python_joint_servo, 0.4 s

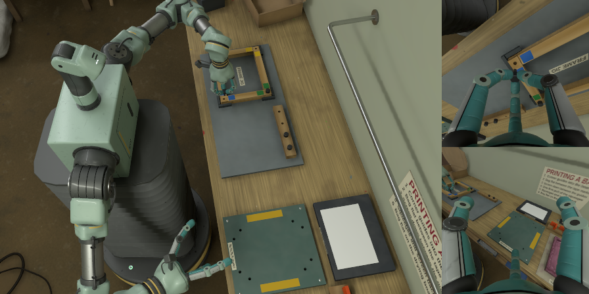R joints -8 47 58 128 -100 96 -118, 357 -381 286, 73 64 -25, 53 -76 -38, 142, tips 0 -82 147, 71 41 147, -71 41 147. L joints 67 64 -67 129 -139 120 122, 375 302 85, 2 0 -100, -18 98 -1, 10, tips 0 12 146, 11 -7 146, -13 -8 146. Torso joints 352. Base. Camera 465 -700 1347, -6 51 -86, 100 2 -6
right.servo_j([-0.133, 0.819, 1.014, 2.230, -1.739, 1.676, -2.053])
right.gripper.move(0.142)
right.move_thumb(0.000, -0.082, 0.147)
right.move_index(0.071, 0.041, 0.147)
right.move_middle(-0.071, 0.041, 0.147)
left.servo_j([1.164, 1.121, -1.161, 2.256, -2.418, 2.097, 2.124])
left.gripper.move(0.010)
left.move_thumb(0.000, 0.012, 0.146)
left.move_index(0.011, -0.007, 0.146)
left.move_middle(-0.013, -0.008, 0.146)
torso.move(0.352)
base.move(0.000, 0.000, 0.000)

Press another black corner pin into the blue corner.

left.servo_j([1.158, 1.119, -1.169, 2.248, -2.415, 2.100, 2.118])
left.gripper.move(0.000)
left.move_thumb(0.000, -0.006, 0.136)
left.move_index(-0.011, 0.005, 0.131)
left.move_middle(0.010, 0.008, 0.130)
